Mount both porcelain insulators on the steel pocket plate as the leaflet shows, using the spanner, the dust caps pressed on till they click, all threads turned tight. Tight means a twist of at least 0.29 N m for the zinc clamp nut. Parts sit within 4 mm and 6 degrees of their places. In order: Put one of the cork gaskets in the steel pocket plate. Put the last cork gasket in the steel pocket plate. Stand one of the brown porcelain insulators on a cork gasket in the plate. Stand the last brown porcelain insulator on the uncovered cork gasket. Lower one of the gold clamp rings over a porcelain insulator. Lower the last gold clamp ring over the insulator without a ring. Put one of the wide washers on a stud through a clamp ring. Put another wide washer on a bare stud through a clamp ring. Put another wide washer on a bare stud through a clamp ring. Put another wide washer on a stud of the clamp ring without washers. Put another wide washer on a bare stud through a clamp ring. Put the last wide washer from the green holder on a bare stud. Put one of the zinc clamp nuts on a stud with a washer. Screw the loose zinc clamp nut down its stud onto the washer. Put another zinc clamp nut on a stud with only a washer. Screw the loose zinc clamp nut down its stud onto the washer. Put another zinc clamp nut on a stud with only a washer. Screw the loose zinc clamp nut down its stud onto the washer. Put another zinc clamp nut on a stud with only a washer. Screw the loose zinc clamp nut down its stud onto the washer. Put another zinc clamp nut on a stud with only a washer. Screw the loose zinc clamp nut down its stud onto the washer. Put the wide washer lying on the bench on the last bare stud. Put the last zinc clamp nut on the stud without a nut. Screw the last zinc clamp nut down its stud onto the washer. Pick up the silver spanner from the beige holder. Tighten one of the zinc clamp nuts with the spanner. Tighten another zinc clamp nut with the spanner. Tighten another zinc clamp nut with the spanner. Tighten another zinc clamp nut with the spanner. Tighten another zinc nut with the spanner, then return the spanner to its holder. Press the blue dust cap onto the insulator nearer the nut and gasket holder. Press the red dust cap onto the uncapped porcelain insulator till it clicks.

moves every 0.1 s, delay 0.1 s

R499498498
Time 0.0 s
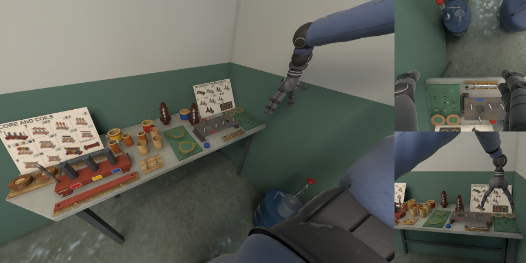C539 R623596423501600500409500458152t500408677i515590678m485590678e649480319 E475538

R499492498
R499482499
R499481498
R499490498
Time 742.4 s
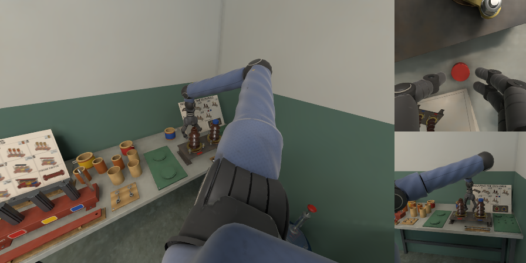C533 R487655470501600500402501478054t500461676i515538678m485537678e567526407 E432532

R501515499
R501509498500500500500
R501504498
hold
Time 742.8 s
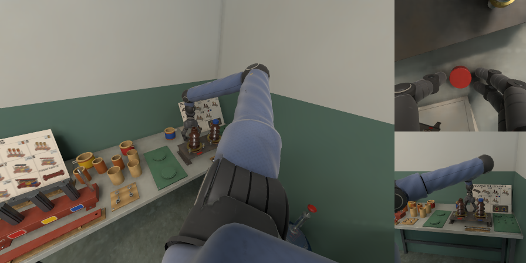C533 R487659470501600500402501478054t500461676i515538678m485537678e567529408 E432532

hold
R500500499t500504500i500495500m500495500
hold
R501499499500500500500t500504500
Rt500504500i500495500m500495500
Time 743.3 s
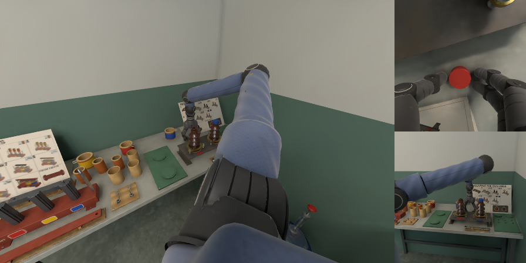C533 R487659470500600500402500478047t500465676i515535678m485534678e567529408 E432532

Rt500504500i500495500
Rt500504500i500495500m500496500
Rt500504500i500495500m500496500
Rt500504500i500495500m500496500
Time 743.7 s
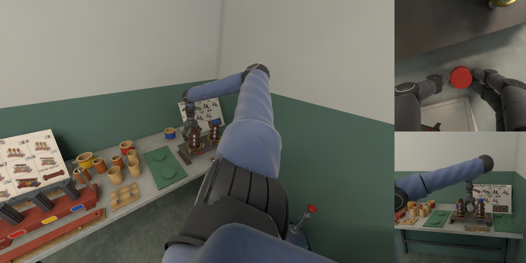C533 R487659470500600500402500478039t500469676i515530678m485530678e567529408 E432532

Rt500499500i500501500m500496500
Ri500501500m500496500
Rt500504499i500497499m500498499
Rt500513497i500491498m500493498
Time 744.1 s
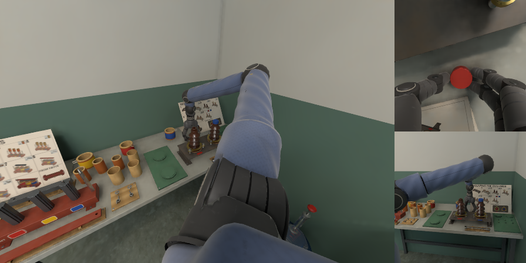C533 R487659470500600500402500478037t500469676i515529678m485527678e567529408 E432532

Rt500520494i500485496m500488496
Rt500519494i500485496m500487496
Rt500518494i500484496m500486496
Rt500518494
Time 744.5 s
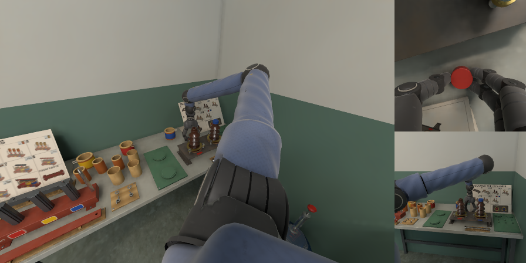C533 R487659470500600500402500478032t500472676i515528678m485526677e567530408 E432532

hold
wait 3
R500495499
R500489499
R501479497
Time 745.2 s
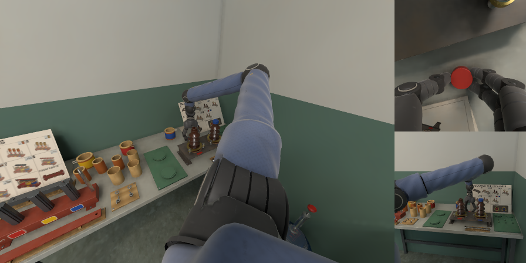C533 R487657470500600500402500478032t500472676i515528678m485526677e567529408 E432532

R502469493
R503455485
R505443477e509461484
R505438473
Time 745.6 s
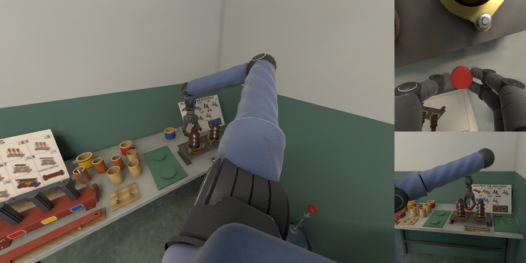C533 R489640464500600500402500478032t500472676i515528678m485526677e571514402 E432532

R505438472
R506439472
R506440472
R507444468
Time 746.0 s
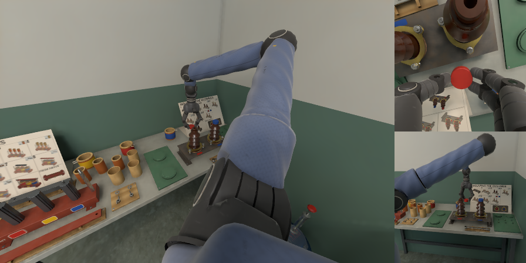C533 R491613453500600501402500478032t500472676i515528678m485526677e578498391 E432532

R507450463e514472474
R507468465e508473477
R505486472e501476482
R503496485e498487492
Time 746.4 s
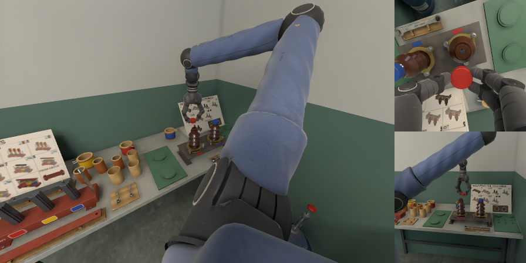C532 R494599439500600501402501478032t500472676i515528678m485526677e583485380 E432532

Re498497499
hold
R500499499
hold
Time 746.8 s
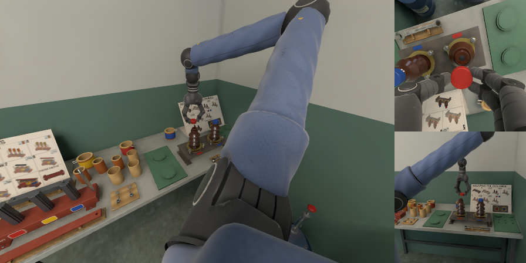C533 R494599438500600500402500478032t500472676i515528678m485526677e583483379 E432532

hold
R500498497
R500498497
hold
hold
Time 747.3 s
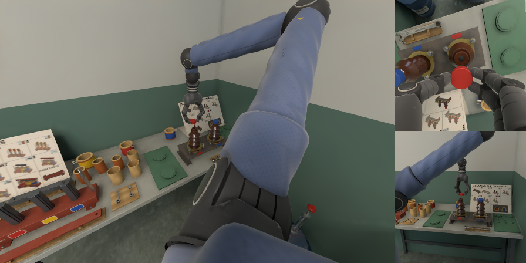C533 R494599438500600500402500478032t500472676i515528678m485526677e583483379 E432532

R501498496
R502500492
R504501487
R505502484
R505505484
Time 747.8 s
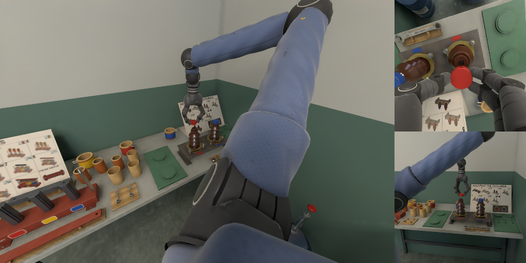C533 R495600433500600500402500478032t500472676i515528678m485526677e586484377 E432532

R504507487
R502506492
R501504497
hold
